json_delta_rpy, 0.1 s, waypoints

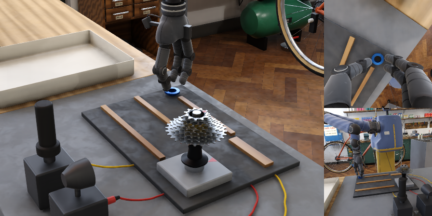R 665 -474 54, -1 0 -100, -95 -31 1, 33, tips 0 -28 176, 15 27 178, -15 27 178. Camera 1470 462 630, -56 -68 -47, -78 63 1

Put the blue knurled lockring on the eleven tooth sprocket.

{"arm": {"position": {"x": 0.1, "y": 0.1, "z": -10.0}, "rotation": {"roll": 0.1, "pitch": 0.0, "yaw": 0.0}, "grip": 0.17, "thumb": {"thumb_x": 0.0, "thumb_y": 5.3, "thumb_z": -1.6}, "index": {"index_x": 0.0, "index_y": -4.7, "index_z": -1.1}, "middle": {"middle_x": 0.0, "middle_y": -4.9, "middle_z": -1.1}}}
